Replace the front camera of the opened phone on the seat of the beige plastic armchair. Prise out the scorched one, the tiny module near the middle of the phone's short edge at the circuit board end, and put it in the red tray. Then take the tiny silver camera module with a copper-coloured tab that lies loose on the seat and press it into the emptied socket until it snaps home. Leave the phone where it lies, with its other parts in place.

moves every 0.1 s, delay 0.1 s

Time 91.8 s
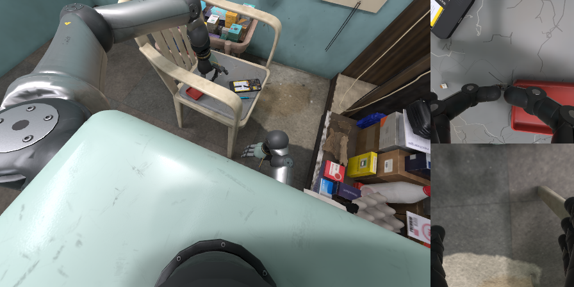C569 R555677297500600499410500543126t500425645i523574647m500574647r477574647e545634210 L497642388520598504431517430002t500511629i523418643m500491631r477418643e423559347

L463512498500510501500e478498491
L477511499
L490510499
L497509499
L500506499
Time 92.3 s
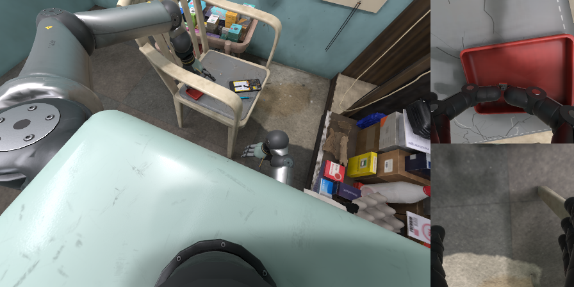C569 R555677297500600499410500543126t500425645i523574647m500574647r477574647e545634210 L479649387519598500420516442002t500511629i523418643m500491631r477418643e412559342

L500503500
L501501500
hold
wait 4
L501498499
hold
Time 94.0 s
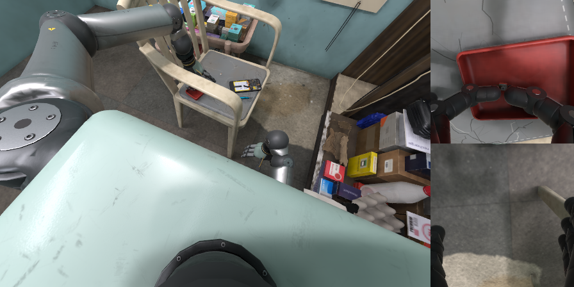C569 R555677297500600499410500543126t500425645i523574647m500574647r477574647e545634210 L479651387519598500420516441003t500511629i523418643m500491631r477418643e412560342

Li500487492r500487492
Li500487491r500487491
Li500487491r500489493
Li500491493r500492494
Lr500494495
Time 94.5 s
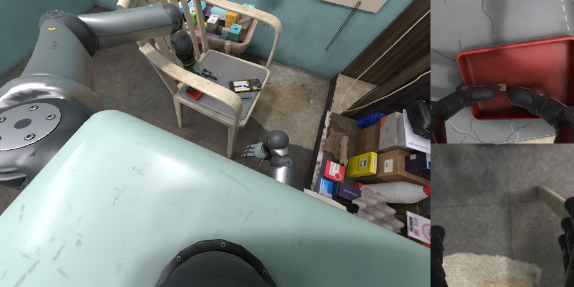C569 R555677297500600499410500543126t500425645i523574647m500574647r477574647e545634210 L479651387519598500420516441011t500515629i523406636m500486631r477406636e412560342

Li500497497r500497497
Lr500498498
Lr500498498
hold
L500496500r500495496
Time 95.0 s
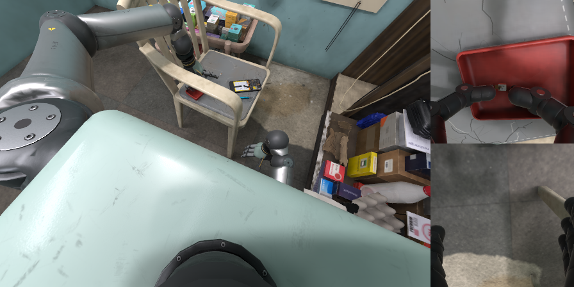C569 R555677297500600499410500543126t500425645i523574647m500574647r477574647e545634210 L479651387519598500420516441012t500515629i523398629m500486631r477403634e412560342

L500492500
L503487502501501501500
L509483506501504501500
L518482512502512502500r500498498e525484513
L524484518504522504500e537476517
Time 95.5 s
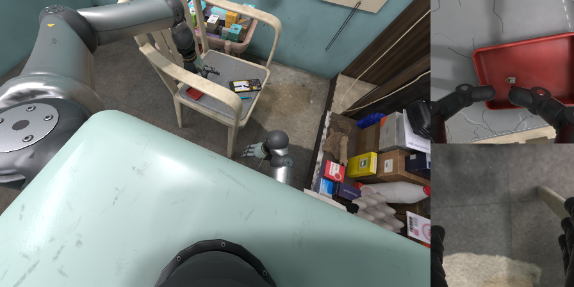C569 R555677297500600499410500543126t500425645i523574647m500574647r477574647e545634210 L482645389518598501418516446012t500515629i523398629m500486631r477399630e414558343

L527487521506529505500e543477517
L525493520506531505500r500497498e542487512
L524496520507531504500e538493508
L524499518508531503500r500498498e534494507
L526503519508531502500
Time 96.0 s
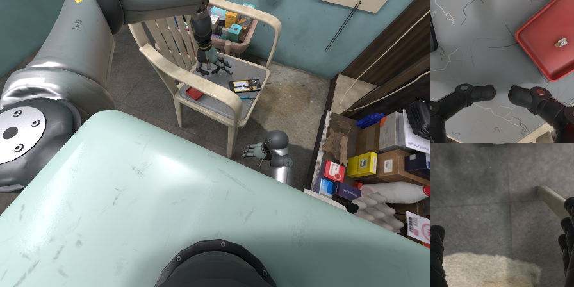C569 R555678297500600499410500543126t500425645i523574647m500574647r477574647e545634210 L496642400511599504401512499012t500515629i523398629m500486631r477398629e435549350

L528508521508531501500
L524512519506524500500
L517513513504513500500
L510510507502505500500
hold
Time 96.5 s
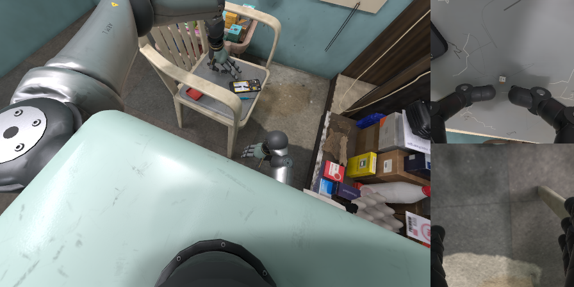C569 R555678296500600499410500543126t500425645i523574647m500574647r477574647e545634210 L507647410513599508409508540012t500515629i523398629m500486631r477397629e452551351

hold
hold
L501499499
L500502500500500499500
L500509500500501499500
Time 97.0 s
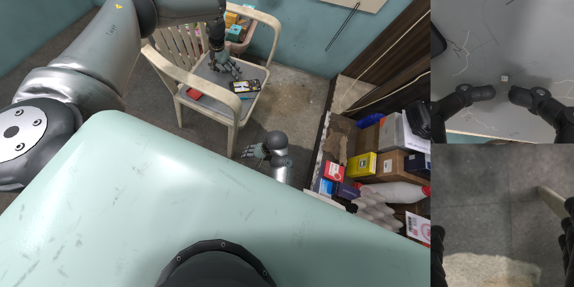C569 R555678297500600499410500543126t500425645i523574647m500574647r477574647e545634210 L508649411513599509409508541012t500515629i523398629m500486631r477397629e454552351

L499511500500501499500
L500508500
L500504500
L500503499
L500501499
